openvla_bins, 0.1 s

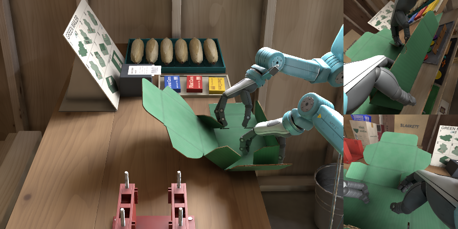R 186 23 1459, -3 99 -10, -100 -3 5, 43, tips 15 17 124, 21 74 125, 4 77 125. L 254 113 1371, -10 85 52, 89 31 -34, 83, tips 16 4 125, 21 -95 125, 4 -94 124. Base. Camera 772, 0 -88 -48

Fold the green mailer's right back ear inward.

131 124 132 131 121 124 117 128 128 128 128 129 128 128 128 128 128 128 128 128 128 128 217 128 128 128 128 128 128 128 128 128 128 128 128
